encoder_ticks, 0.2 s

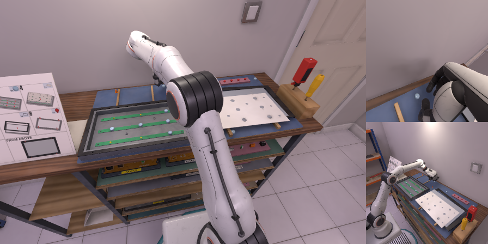R joints -16 34 65 -61 78 63, 800 84 48, 10 3 -99, 56 -83 4, 8, tips 24 46 155, 25 89 157, 9 62 105, -14 57 94, -30 55 84. Torso joints 320. Base. Head -11 46. Camera 21 141 538, 68 -14 -72, -20 -98 0
1869,2439,2789,1356,2939,2761,8,24,46,155,25,89,157,9,62,105,-14,57,94,-30,55,84,320,0,0,2048,1918,2570

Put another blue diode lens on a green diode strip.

1864,2483,2738,1329,2988,2785,8,24,45,155,25,88,157,9,62,105,-14,57,94,-30,55,85,321,0,0,2048,1918,2570
